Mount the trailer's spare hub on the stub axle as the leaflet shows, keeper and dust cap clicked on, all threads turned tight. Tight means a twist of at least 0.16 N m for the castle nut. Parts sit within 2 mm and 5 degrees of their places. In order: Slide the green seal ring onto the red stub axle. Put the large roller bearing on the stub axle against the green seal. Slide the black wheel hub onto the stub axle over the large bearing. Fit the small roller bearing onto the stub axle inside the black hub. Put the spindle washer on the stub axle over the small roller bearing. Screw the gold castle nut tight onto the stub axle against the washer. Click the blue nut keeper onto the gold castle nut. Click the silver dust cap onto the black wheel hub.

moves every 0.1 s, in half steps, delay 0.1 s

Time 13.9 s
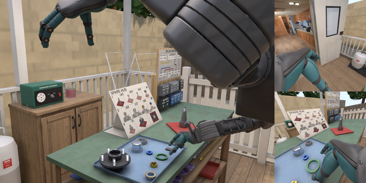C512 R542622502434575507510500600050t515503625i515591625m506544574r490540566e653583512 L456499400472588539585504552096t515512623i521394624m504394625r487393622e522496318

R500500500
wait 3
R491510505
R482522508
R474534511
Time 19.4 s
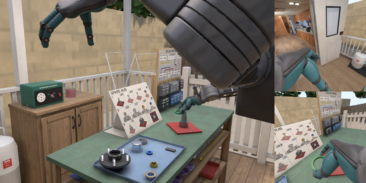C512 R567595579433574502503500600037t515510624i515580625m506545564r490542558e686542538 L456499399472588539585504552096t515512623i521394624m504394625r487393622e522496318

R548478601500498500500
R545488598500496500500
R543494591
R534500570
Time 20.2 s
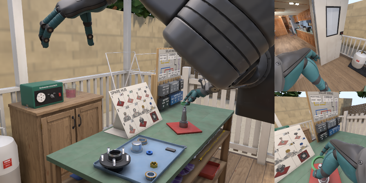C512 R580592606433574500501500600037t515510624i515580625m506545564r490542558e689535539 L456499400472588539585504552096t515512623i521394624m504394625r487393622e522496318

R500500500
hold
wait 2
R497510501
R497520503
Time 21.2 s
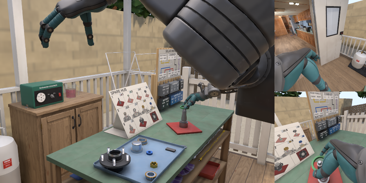C512 R579602606433574501501500600037t515510624i515580625m506545564r490542558e687540539 L456499400472588539585504552096t515512623i521394624m504394625r487393622e522496318

R500570500e479530498
R500570500
R500556500
R501542498
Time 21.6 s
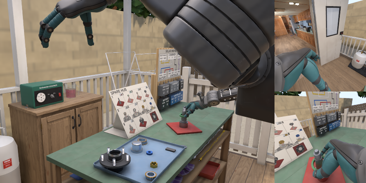C512 R579615606433574500500500600037t515510624i515580625m506545564r490542558e683546538 L456499400472588539585504552096t515512623i521394624m504394625r487393622e522496318

R500526500
R499516502
R500514500
R502514501
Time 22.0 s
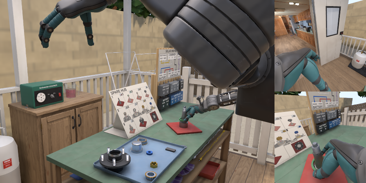C512 R579620606433574500500500600037t515510624i515580625m506545564r490542558e681549537 L456499400472588539585504552096t515512623i521394624m504394625r487393622e522496318

R500514500
R499514502
hold
hold
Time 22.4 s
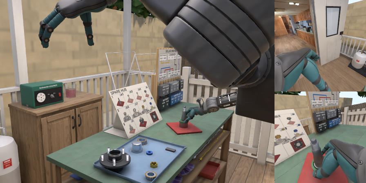C512 R579622606433574501500500600038t516510624i515580625m506545564r490542558e681551536 L456499399472588539585504552096t515512623i521394624m504394625r487393622e522496318

hold
Rt500504500i500497500
Rt500499500i500499500
Rt500498500i500502500
Rt500496500i500504500
Rt500492500i500511500m500499502r500499502
Rt500494500i500509500m500499505r500499505
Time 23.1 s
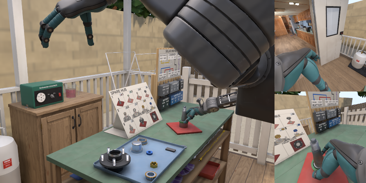C512 R579622606433574501500500600045t516505625i515585625m506545565r490542558e681551536 L456499399472588539585504552096t515512623i521394624m504394625r487393622e522496318

Rt499498500m500499507r500499506
Rm500500506r500499505
R505490498m500500504
R515472500m500500503r500500502
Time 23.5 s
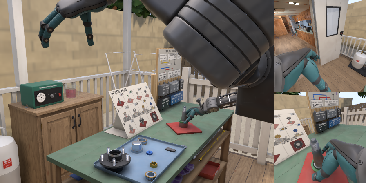C512 R579622606433574500500500600050t515503625i515591625m506544572r490540565e681550536 L456499399472588539585504552096t515512623i521394624m504394625r487393622e522496318

R528446500
R534420501
R534402496
R529392492
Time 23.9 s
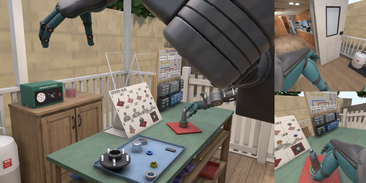C512 R585607606433574501501499600049t515503625i515591625m506543574r490540566e690540537 L456499400472588539585504552096t515512623i521394624m504394625r487393622e522496318

R507406473499502502500
R469438444499506502500e513474501
R434478422499508502500
R419504418500510504500
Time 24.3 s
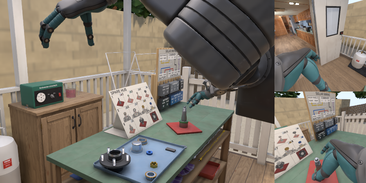C512 R581593596432574503504500600049t515503625i515591625m506543574r490540566e693534537 L456499399472588539585504552096t515512623i521394624m504394625r487393622e522496318

R417524422500510504500
R415532423501508503500
R414532424499508502500
R415534423499508502500e429574493
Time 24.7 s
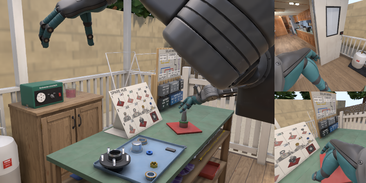C512 R563599580431572508511500599049t515503625i515591625m506543574r490540566e682549537 L456499400472588539585504552096t515512623i521394624m504394625r487393622e522496318

R417534423501510503500e422570490
R416532425501510503500
R416534425500508504500
R417538423500508504500
